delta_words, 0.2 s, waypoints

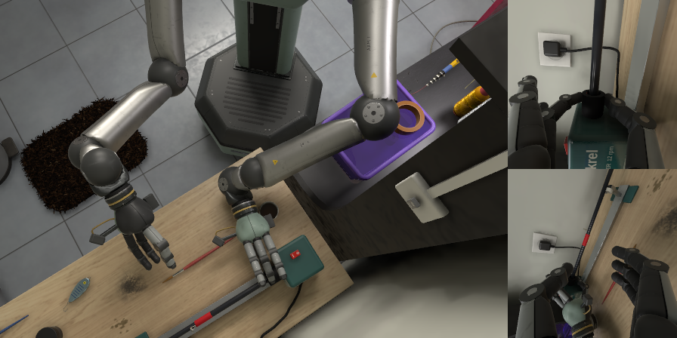R -194 879 36, 45 48 -75, -59 79 15, 59, tips 0 -39 145, 23 38 147, 0 38 147, -23 38 147. L 42 940 1, 36 4 -93, 0 100 4, 26, tips 0 24 144, 23 -86 142, 0 -20 145, -23 -78 145. Camera 1011, 1 97 26, 100 -1 0

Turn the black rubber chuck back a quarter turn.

R right 0 open 1t500500500i500500500m500500500r500500500 L up 1 tipaway 3 cw 1 tipleft 2 close 15t500471487i500500500m500538478r500500500
